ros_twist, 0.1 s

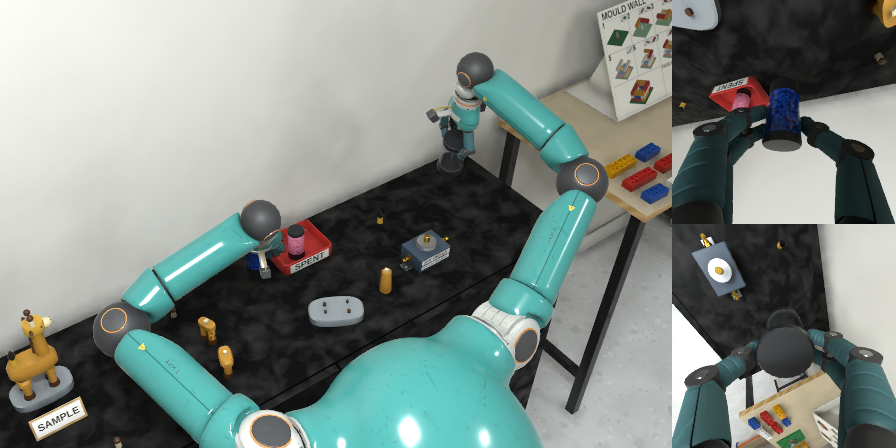R 506 -510 258, 25 -16 -95, 92 -26 29, 46, tips 0 -32 145, 12 32 147, -12 32 147. L 548 -14 166, 52 -21 -83, 38 93 1, 30, tips 0 24 145, 12 -24 147, -12 -23 146. Base. Camera -506 547 1299, 60 -44 -67, -58 -82 1

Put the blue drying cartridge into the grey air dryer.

right_twist: {linear: {x: 0.000, y: 0.000, z: 0.000}, angular: {x: 0.00, y: 0.00, z: 0.00}}
right_gripper: {position: 0.032}
right_thumb: {thumb_x: 0.000, thumb_y: 0.000, thumb_z: 0.000}
right_index: {index_x: 0.000, index_y: 0.000, index_z: 0.000}
right_middle: {middle_x: 0.000, middle_y: 0.000, middle_z: 0.000}
left_twist: {linear: {x: -0.053, y: -0.235, z: 0.001}, angular: {x: -0.04, y: -0.02, z: -0.57}}
left_gripper: {position: 0.016}
left_thumb: {thumb_x: 0.000, thumb_y: 0.000, thumb_z: 0.000}
left_index: {index_x: 0.000, index_y: 0.000, index_z: 0.000}
left_middle: {middle_x: 0.000, middle_y: 0.000, middle_z: 0.000}
cmd_vel: {linear: {x: 0.000, y: 0.000}, angular: {z: 0.00}}
